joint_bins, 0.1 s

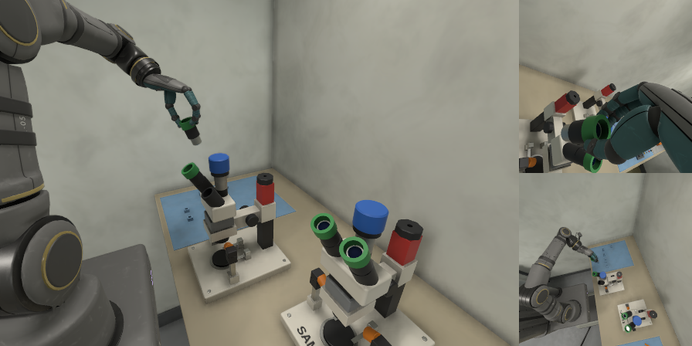R joints -70 10 -2 89 134 -101 -71, 316 268 1146, 13 -19 -97, 71 -66 23, 26, tips 14 20 104, 19 59 105, 4 59 105. Torso joints 550. Base. Camera 217 -309 1284, 40 81 -44, 89 -45 -1

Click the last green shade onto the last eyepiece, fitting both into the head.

128 111 130 146 130 125 140 36 128 128 128 128 128 128 128 128 128 128 128 128 128
